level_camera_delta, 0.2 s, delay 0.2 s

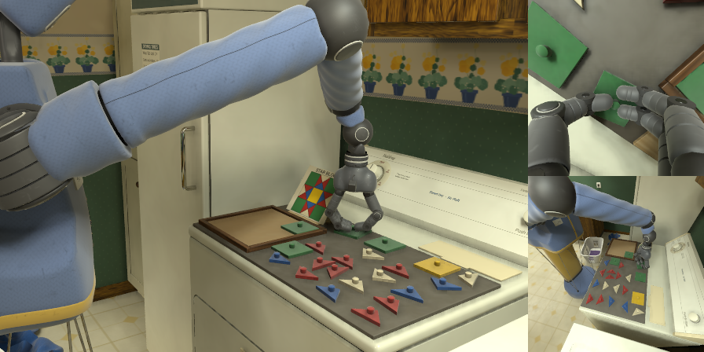R 240 502 1372, 0 100 1, -95 0 31, 5, tips 0 -16 159, 15 10 160, -15 13 160. Base. Camera 523, 0 25 97, 100 -1 0

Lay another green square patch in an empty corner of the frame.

R493471498500500500497t500501499i500501500m500497499 B500500500
